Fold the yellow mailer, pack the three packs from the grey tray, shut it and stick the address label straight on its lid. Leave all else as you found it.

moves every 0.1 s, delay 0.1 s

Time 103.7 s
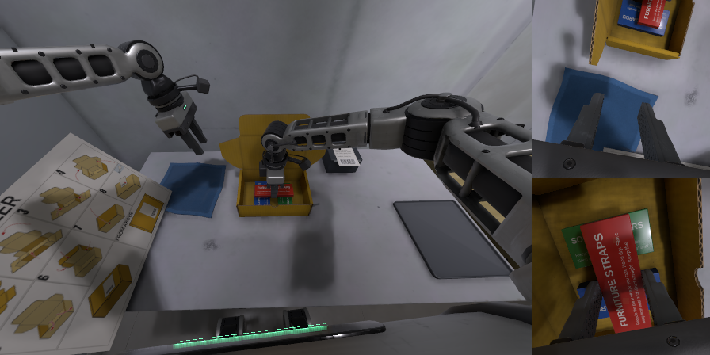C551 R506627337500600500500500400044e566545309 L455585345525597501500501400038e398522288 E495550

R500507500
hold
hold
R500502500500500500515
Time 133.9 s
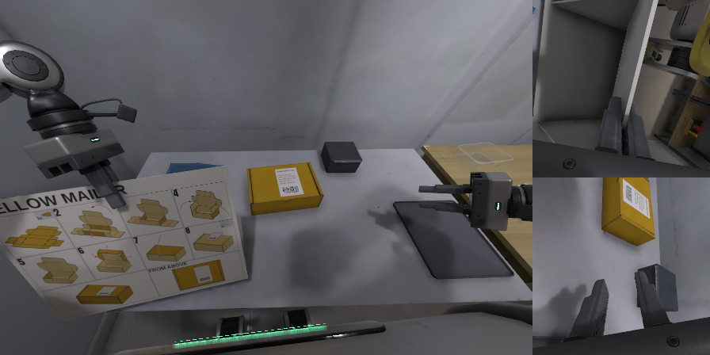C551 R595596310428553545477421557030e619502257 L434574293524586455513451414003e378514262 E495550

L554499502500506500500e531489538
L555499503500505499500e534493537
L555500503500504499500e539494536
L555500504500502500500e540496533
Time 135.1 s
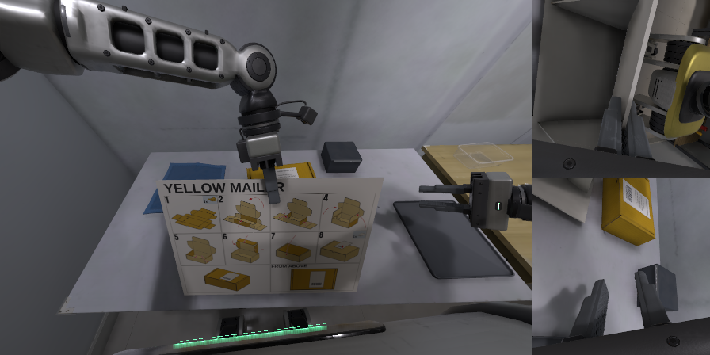C551 R595596310428553545477421557030e619502257 L506576295517586451500451413003e431509299 E495550

L551501505e545519506
L532507505500498500500
L511513505
L499512504
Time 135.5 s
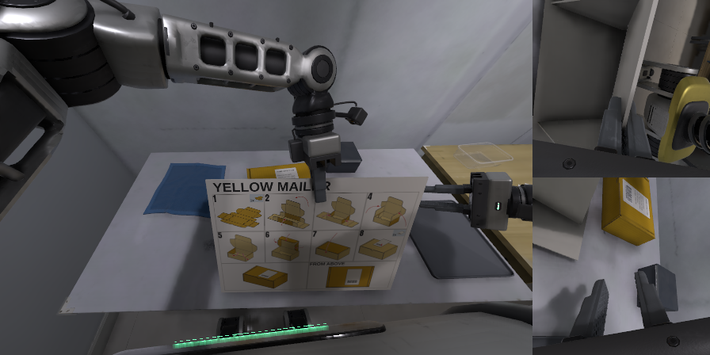C551 R595596310428553545477421557030e618502257 L526578297517586452500451413003e449516301 E495550

L498508502
hold
L500500500499500500500
hold
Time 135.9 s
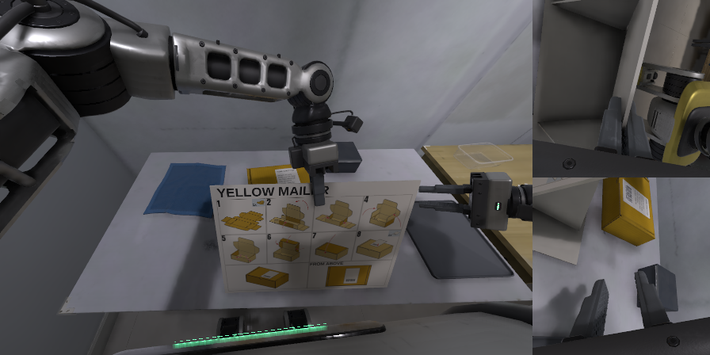C551 R595596310428553545477421557030e619502257 L526582297518586452501451413003e450518301 E495550

hold
L500500500
L500501500500500500523
hold
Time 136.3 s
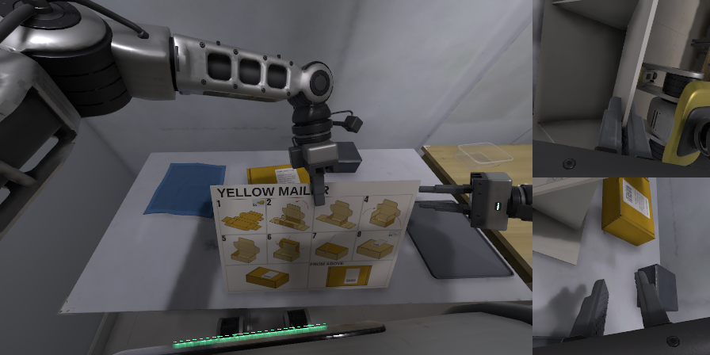C551 R595596310428553545477421557030e619502257 L526582297518586452501451413004e450518301 E495550

hold
hold
L499497502500500500514
L495480512
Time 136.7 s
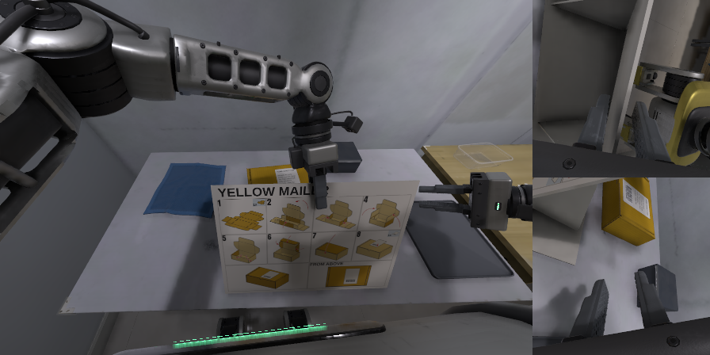C551 R595596310428553545477421557030e619502257 L526582297518586452501451413038e450518301 E495550

L490461522500499500512e496483497
L483456527502497501500e491476495
L475461527506495504506
L464473525511491508500
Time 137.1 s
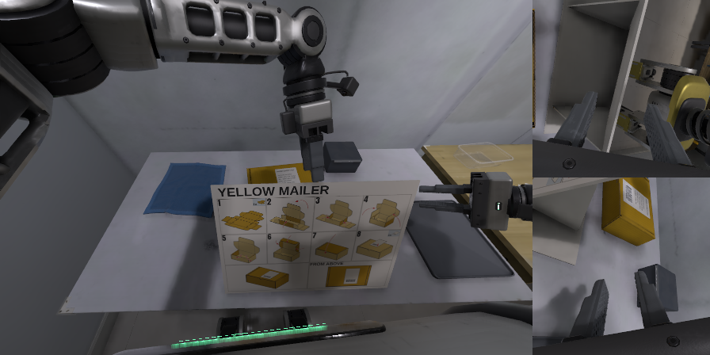C551 R595596310428553545477421557030e619502257 L520566307518587454504453412058e447512300 E495550

L454484523516487510506
L450489523518484511500e465466483
L449489523518484512506e470466479
L449490523518484512500e474471479
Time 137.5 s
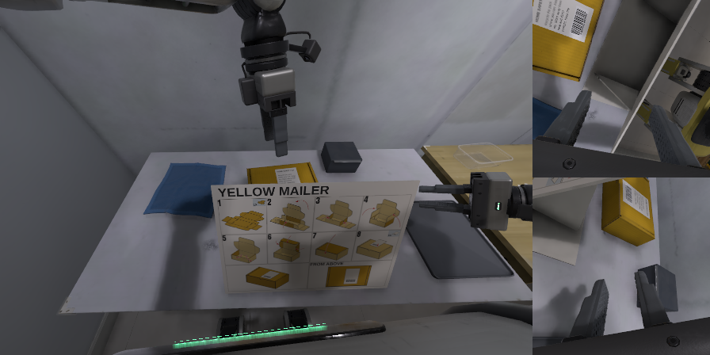C551 R595596310428553545477421557030e619502257 L501559318511597480528477407070e434499295 E495550

L452491521516485511500e478477480
L470494513510491507500
hold
L500500500
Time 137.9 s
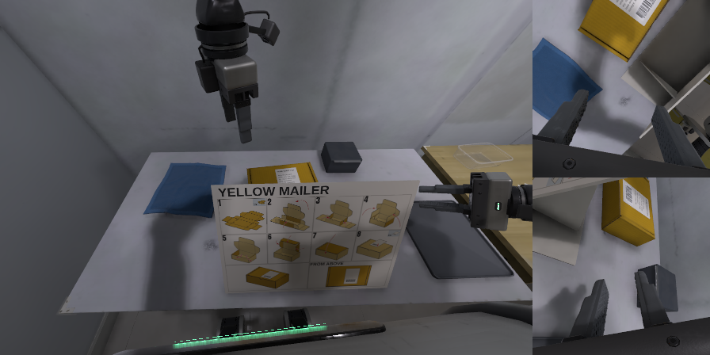C551 R595596310428553545477421557030e619502257 L485556325501600500546500411070e424489287 E495550

hold
hold
hold
hold
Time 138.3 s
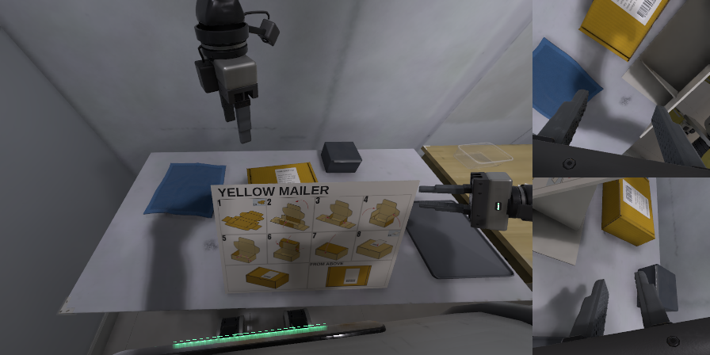C551 R595596310428553545477421557030e619502257 L485556325500600500545500411070e424489287 E495550

hold
hold
hold
hold
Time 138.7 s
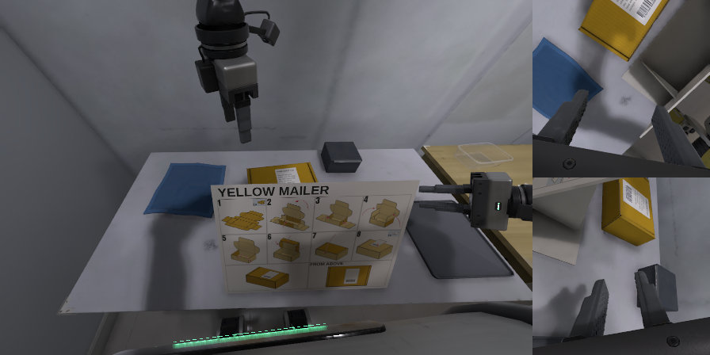C551 R595596310428553545477421557030e619502257 L485556325500600500545500411070e424489287 E495550

done
